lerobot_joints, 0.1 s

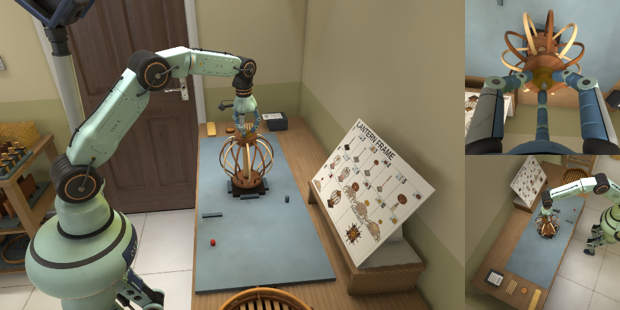R joints -32 37 65 -3 72 -37, 521 323 301, 2 2 -100, 35 94 3, 37, tips 0 -27 146, 23 13 146, -23 13 147. Torso joints 307. Base. Camera 408 -765 851, 4 85 -52, 100 -8 -5
{"j1.pos": -32.0, "j2.pos": 36.6, "j3.pos": 64.9, "j4.pos": -2.6, "j5.pos": 72.2, "j6.pos": -36.7, "grip.pos": 26, "thumb_x.pos": 0.0, "thumb_y.pos": -26.5, "thumb_z.pos": 146.3, "index_x.pos": 22.6, "index_y.pos": 13.2, "index_z.pos": 146.4, "middle_x.pos": -23.1, "middle_y.pos": 13.2, "middle_z.pos": 146.8, "t1.pos": 307.1, "forward.pos": 0.0, "left.pos": 0.0, "turn_left.pos": 0.0}

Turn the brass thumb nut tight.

{"j1.pos": -31.8, "j2.pos": 37.3, "j3.pos": 63.6, "j4.pos": -2.3, "j5.pos": 73.4, "j6.pos": -64.6, "grip.pos": 26, "thumb_x.pos": 0.0, "thumb_y.pos": -26.5, "thumb_z.pos": 146.3, "index_x.pos": 22.7, "index_y.pos": 13.3, "index_z.pos": 146.4, "middle_x.pos": -23.8, "middle_y.pos": 13.6, "middle_z.pos": 146.8, "t1.pos": 307.1, "forward.pos": 0.0, "left.pos": 0.0, "turn_left.pos": 0.0}
